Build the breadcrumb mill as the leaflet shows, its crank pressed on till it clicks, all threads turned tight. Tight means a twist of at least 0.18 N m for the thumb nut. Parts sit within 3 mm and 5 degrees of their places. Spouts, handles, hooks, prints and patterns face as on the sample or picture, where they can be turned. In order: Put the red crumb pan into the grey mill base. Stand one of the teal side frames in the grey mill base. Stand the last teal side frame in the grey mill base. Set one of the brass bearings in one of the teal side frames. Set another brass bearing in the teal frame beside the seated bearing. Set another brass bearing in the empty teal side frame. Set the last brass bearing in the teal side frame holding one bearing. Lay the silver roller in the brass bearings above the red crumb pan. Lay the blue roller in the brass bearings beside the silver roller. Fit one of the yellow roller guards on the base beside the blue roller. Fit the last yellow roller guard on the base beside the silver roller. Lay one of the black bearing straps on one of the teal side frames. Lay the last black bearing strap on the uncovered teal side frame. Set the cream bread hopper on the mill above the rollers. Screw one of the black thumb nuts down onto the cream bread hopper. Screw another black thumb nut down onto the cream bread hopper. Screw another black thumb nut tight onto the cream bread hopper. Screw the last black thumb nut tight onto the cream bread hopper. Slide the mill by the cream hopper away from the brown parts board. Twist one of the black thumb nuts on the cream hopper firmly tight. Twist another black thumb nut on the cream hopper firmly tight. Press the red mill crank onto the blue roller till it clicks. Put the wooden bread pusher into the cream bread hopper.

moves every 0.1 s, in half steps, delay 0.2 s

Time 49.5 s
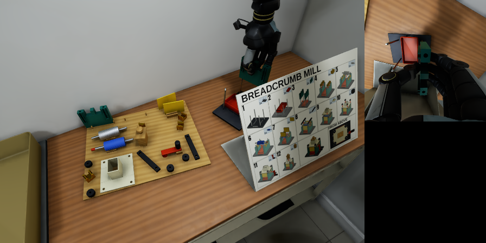C548 R564615417506600505575492566011t500478675i530512677m500513677r470513677e575464333

R501506498
hold
R500500500
hold
hold
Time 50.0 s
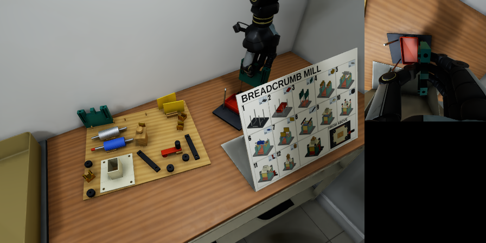C548 R564617417506600505575492566011t500478675i530512677m500513677r470513677e574465334

R500508500
R500520500
R498542499
R498560499
R500570500503498499500
R500568500
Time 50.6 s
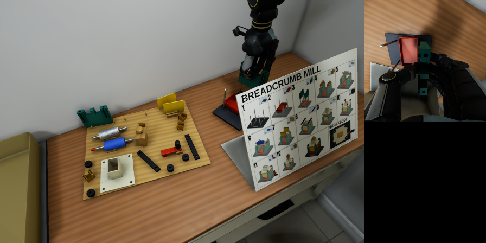C548 R564623417506600505575492566011t500478675i530512677m500513677r470513677e573468337

R501556498
R501544498
R500528500
R500516500
hold
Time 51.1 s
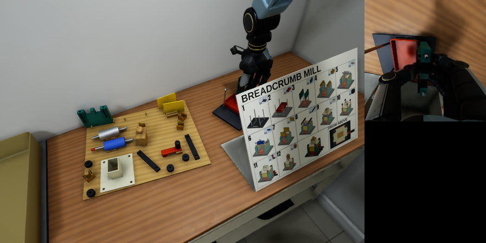C548 R564640417507600506574491567011t500478675i530512677m500513677r470513677e570478345

hold
hold
R501500498t500516494i500491497m500491497r500491497
Rt500506498i500497499m500497499r500497499
Rt500499500i500501500m500501500r500501500
hold
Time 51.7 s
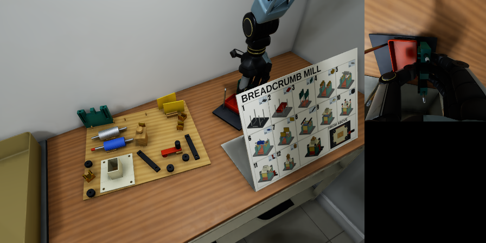C548 R564642417507600506574491567012t500478675i530513678m500513678r470513678e570479346

Rt500499500m500501500r500501500
Ri500501500
Rt500497500i500503500m500503500r500503500
Rt500494500i500508500m500508500r500508500
Rt500493500i500509500m500510500r500510500
Rt500496500m500507500r500507500
Rt500500501
Rt500502500
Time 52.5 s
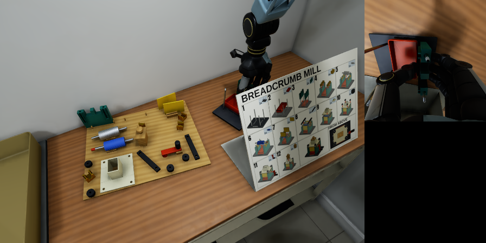C548 R564642417507600506574491567026t500471675i530520678m500521678r470521678e570479346

Rt500503500
Rt500503500
R500498500
R500490500
R500482500
R500468500e515480487
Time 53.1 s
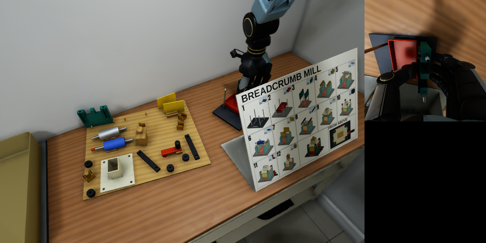C548 R564642417507600506574491567028t500473676i530524678m500524678r470524678e570479346

R500456500e515474480
R502456501
R498464499
R498476499
R500486500
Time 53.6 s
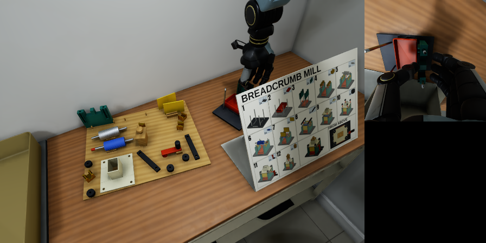C548 R565632417507600506574491567027t500474676i530524678m500524678r470524678e572474342

R500494500
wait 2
Ri500501500m500501500r500501500
Rt500491504i500514503m500510503r500514503
Rt500469507i500547504m500531506r500547505
Rt500448504i500576493m500547504r500576494
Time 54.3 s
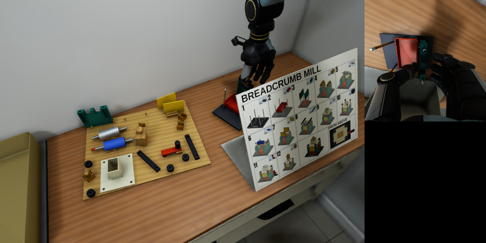C548 R564630417507600506574491567028t500473676i530525678m500524678r470524678e573472340

R500498500t500443497i500582478m500555497r500582478
Ri500558475m500540494r500558474
Ri500526485
Rt500489496i500511491r500512490
Rt500495498i500505496r500505496
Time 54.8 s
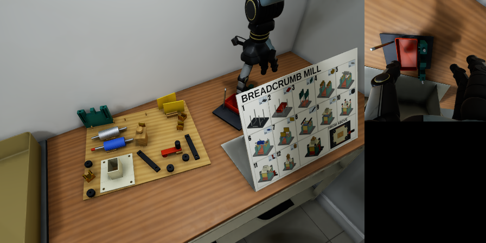C548 R564629417507600506574491567149t500414679i530617663m500586680r470617663e573472340

Rt500499499m500499500
R498490499t500504499m500495500
R493478497t500507500m500492500
R473466492503502503500t500509499m500490499
R448464488504504506500t500510499m500490499
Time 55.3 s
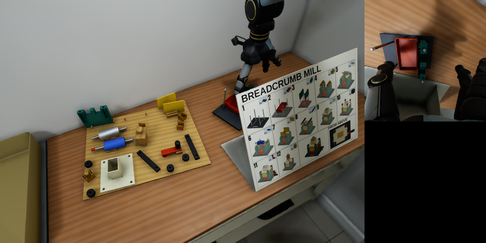C548 R564629417507600506574491567152t500410676i530625657m500588679r470625657e573471339

R417468481508508508500t500501500m500497501r500499501
R392480477509510510500t500510502i500497503m500484503r500496504
R377488472510510511500t500498500i500500499m500498500r500499500
R373498470512512512500t500502499i500500499
R372502472512512512500t500501499i500502498m500505498r500502498
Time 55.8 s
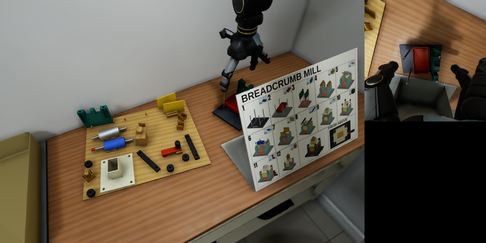C548 R547621413501599511578492562133t500419677i530624657m500576679r470624657e566465332

R371502469512510512500t500507501i500499501m500489501r500503498
R373502470513510510500t500500499i500501500m500501500r500505496
R373504470513510510500t500501499r500504496e427506463
R377504472513510510500t500499499e430508465
R385504473513510510500m500503499r500502498e426512459
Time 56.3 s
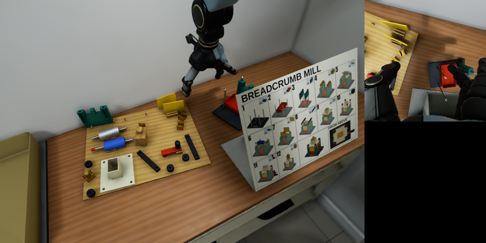C548 R512621406493597522585494553120t500425677i530624658m500568679r470622659e547465323

R391502474513510510500r500504496
R391502474514508508500
R393502475512508507500
R395504476512508507500
R397504476512508507500
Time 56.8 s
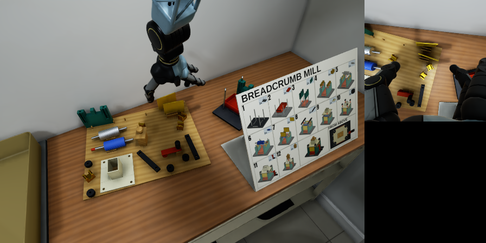C548 R478622398488593535590496543127t500424676i530625657m500574678r470622659e522470308

R396504474513510506500
R394504473515510506500
R389502473515508506500
R387504474515508506500
R384506475515510506500e418572414
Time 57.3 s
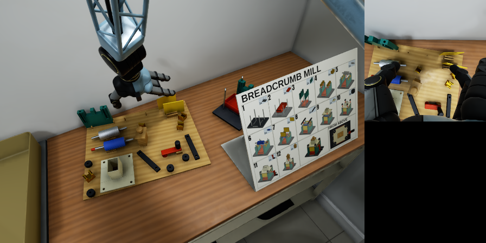C548 R452623392486588545593497535127t500424676i530625657m500574678r470622659e503478292

R378510475516510507500e421584412
R382512481516510507500
R396518487514508504500
R418522497512506503500
R445524506
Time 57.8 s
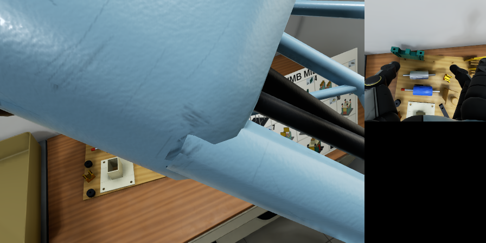C548 R421624387485581557596499526127t500424676i530625657m500574678r470622659e482499271

R467522510505502502500
R488516512
R496512509
hold
hold
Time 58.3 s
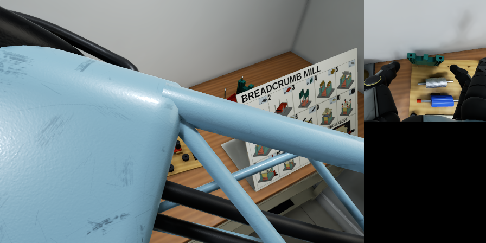C548 R406630388487577563597499522127t500424676i530625657m500574678r470622659e474515265

hold
hold
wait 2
R501504507500502500500
R500510515500504500500
R499520526500504500500
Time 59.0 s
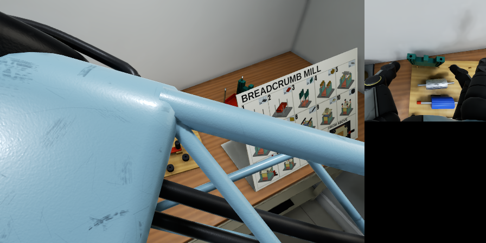C548 R406631388486577563597499523127t500424676i530625657m500574678r470622659e474517266

R498526530500504500500
R499528528
R497524523
R498516514
R499510508
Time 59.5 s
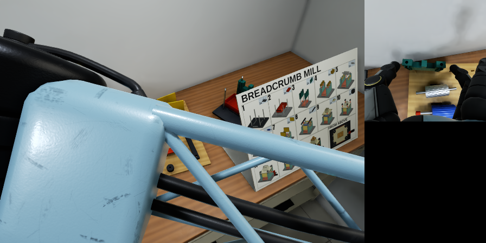C548 R406636395489577563598498520127t500424676i530625657m500574678r470622659e473523271

hold
hold
hold
R500500500
Rt500502500m500498500r500503497
Rt500506500m500495500
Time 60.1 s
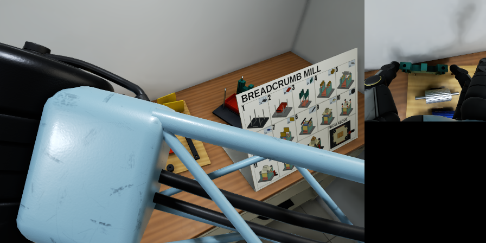C548 R405639397488577563598499520127t500424676i530625657m500574678r470622660e473526273

Rt500509500m500492500
Rt500511500m500490500
Rt500502500m500489500
Rt500498501m500497501r500503497
R502498501t500509502i500497503m500481501r500501499
Rt500523502i500493506m500466499r500497502
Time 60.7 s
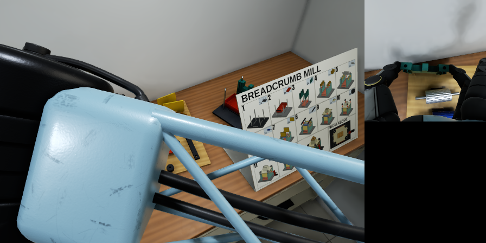C548 R405639397488577563598499520112t500431676i530625657m500566678r470621660e473526273

Rt500530500i500492507m500458495r500494505
Ri500492506r500493505
Rt500532498i500492506m500455493r500495504
Ri500492506r500496503
Ri500492505r500494504
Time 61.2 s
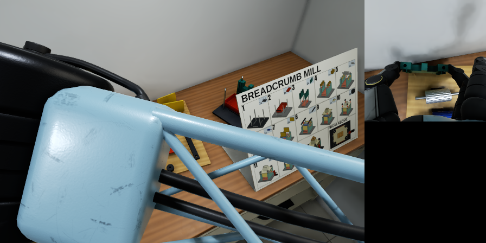C548 R405639397488577563598499520108t500431677i530616665m500563679r470612667e473526273

Rt500530499i500492505r500497502
hold
R500498500i500494503m500454493r500499501
R500488500
R502474501i500495503
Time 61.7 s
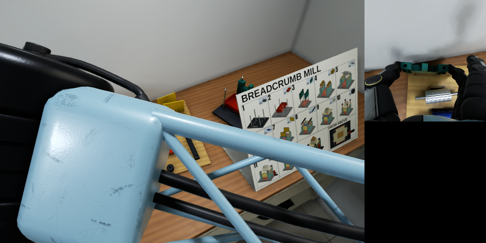C548 R405639397488577563598499520108t500432676i530605671m500563679r470608670e473526273

R506450501502498501500i500495503r500501500
R515430500500494500500
R538430499500486500500
R560442502500476500500e545394518
R571456503500472500500e555394533
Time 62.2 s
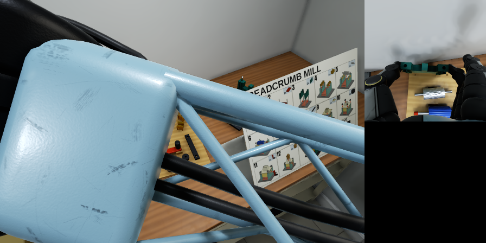C548 R407628397486576563597499523108t500432676i530598675m500563679r470607671e475518272

R566470505500474500500e560406548
R560482502498476499500e565418561
R556488501498478499500
R556488503497478501500
R554488502497478501500
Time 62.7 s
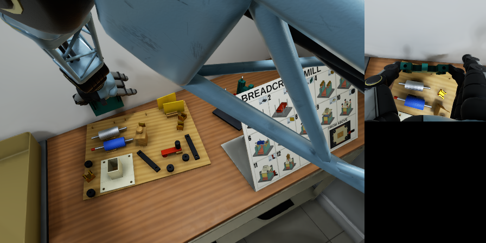C548 R426619397470576558588498547108t500432676i530598676m500563679r470607671e493488285

R551488503498478499500
R547490503498480499500
R545492502499482502500
R547494503499482502500
R547494503497480501500
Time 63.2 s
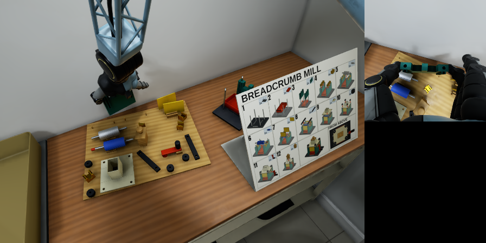C548 R437617397461576551578498562108t500432676i530598676m500563679r470607671e509477300

R545492502498480499500
R545492502498482499500
R541492501497482501500
R542494503497482501500
R543494506499482502500
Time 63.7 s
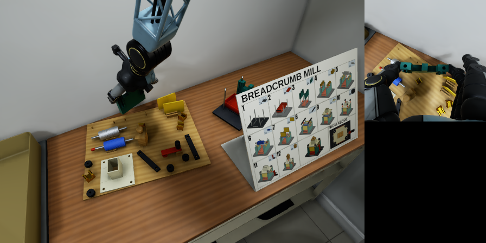C548 R449615397453577544566498575108t500432676i530598676m500563679r470607671e530471316

R542494503499484502500
R541494501498484499500
R543494502498482499500
R542494503497482501500
R542494503497482501500
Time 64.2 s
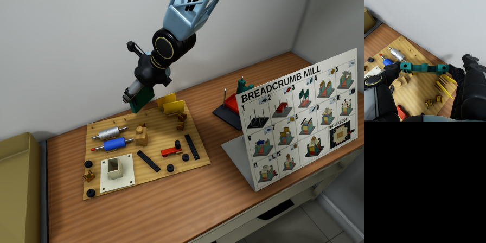C548 R461614398446577535552498585108t500432676i530598676m500563679r470607671e556469332

R540496503499482502500
R540496503499482502500
R540494503498484499500
R542494503498484499500
R543494502499482502500
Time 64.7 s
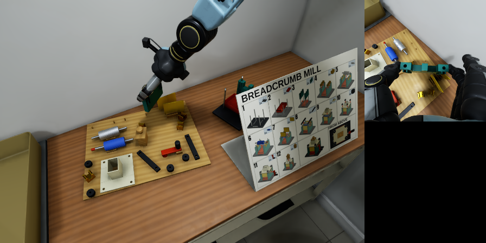C548 R470612398441577526539499592108t500432676i530598676m500563679r470607671e577473342

R547496503499480502500
R549494504497480501500e613554532
R549494504497480501500e602552526
R548492501499480502500
R551494503500478500500e592554514
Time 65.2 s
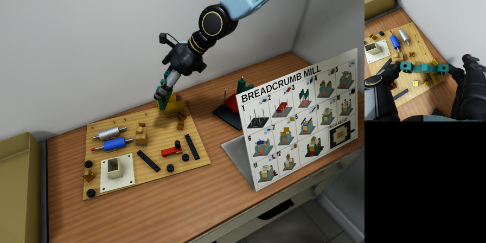C548 R484610398438577514521499598108t500432676i530598676m500563679r470607671e609485351

R566492503498470499500e603562508
R583490504497462501500e618576504
R601486505497458501500e623588499
R613484506497452501500
R622484506498446499500
